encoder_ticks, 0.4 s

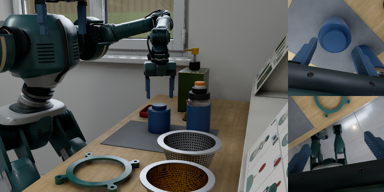R joints 146 40 -113 101 -47 98 -125, 377 -177 378, 0 0 -100, 0 -100 0, 110. L joints 112 52 -114 116 -80 79 15, 407 214 137, 0 0 -100, 71 70 0, 74. Torso joints 336. Base. Camera 1041 -704 399, -59 77 -23, 79 61 -1
3707,2498,760,3195,1513,3162,631,110,3327,2634,753,3366,1136,2948,2218,74,336,0,0,2048

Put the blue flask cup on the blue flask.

3707,2498,760,3195,1513,3162,631,110,3280,2620,736,3364,1090,2906,2234,74,336,0,0,2048
